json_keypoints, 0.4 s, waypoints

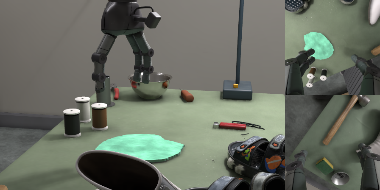R 677 34 145, 0 0 -100, 0 100 0, 126, tips 0 -75 146, 12 74 147, -12 74 147. L 343 521 178, 1 -2 -100, 25 -97 2, 95, tips 0 58 146, 12 -54 147, -12 -54 147. Camera 1051 92 367, -80 54 -26, 56 83 0
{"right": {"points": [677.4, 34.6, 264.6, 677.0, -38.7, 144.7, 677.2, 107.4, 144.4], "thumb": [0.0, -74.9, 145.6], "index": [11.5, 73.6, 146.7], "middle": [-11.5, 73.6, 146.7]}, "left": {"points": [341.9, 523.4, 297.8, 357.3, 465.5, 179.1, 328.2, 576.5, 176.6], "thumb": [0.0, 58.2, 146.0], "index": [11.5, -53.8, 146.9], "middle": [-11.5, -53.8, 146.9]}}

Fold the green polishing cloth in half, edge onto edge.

{"right": {"points": [677.4, 34.6, 264.4, 677.1, -38.6, 144.5, 677.3, 107.5, 144.3]}, "left": {"points": [302.0, 556.9, 271.6, 328.6, 515.1, 153.5, 281.1, 590.7, 149.9], "thumb": [0.0, 47.3, 146.0], "index": [11.5, -36.6, 146.9], "middle": [-11.5, -36.6, 146.9]}}
